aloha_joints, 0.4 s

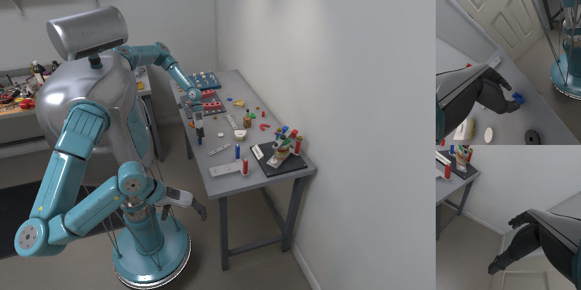R joints -30 50 44 144 58 -83 21, 307 -394 265, 0 0 -100, 100 0 0, 96, tips 15 -12 123, 21 106 124, 4 106 125. L joints 61 66 -101 103 106 -28 -63, 342 260 49, 0 0 -100, -23 97 0, 19, tips 15 -23 125, 15 -70 126, 7 -44 74. Torso joints 400. Base. Camera 410 -895 963, 2 76 -65, 100 -6 -4
[1.058, 1.160, -1.757, 1.795, 1.844, -0.481, -1.106, 0.20, 0.015, -0.023, 0.125, 0.015, -0.070, 0.126, 0.007, -0.044, 0.074, -0.532, 0.879, 0.775, 2.508, 1.013, -1.440, 0.367, 1.00, 0.015, -0.012, 0.123, 0.021, 0.106, 0.124, 0.004, 0.106, 0.125, 0.400, 0.000, 0.000, 0.000]

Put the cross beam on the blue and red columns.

[0.991, 1.107, -1.738, 1.714, 1.885, -0.452, -1.180, 0.18, 0.016, -0.024, 0.125, 0.015, -0.070, 0.125, 0.007, -0.044, 0.074, -0.532, 0.879, 0.775, 2.508, 1.013, -1.440, 0.367, 1.00, 0.015, -0.012, 0.123, 0.021, 0.106, 0.124, 0.004, 0.106, 0.125, 0.400, 0.000, 0.000, 0.000]
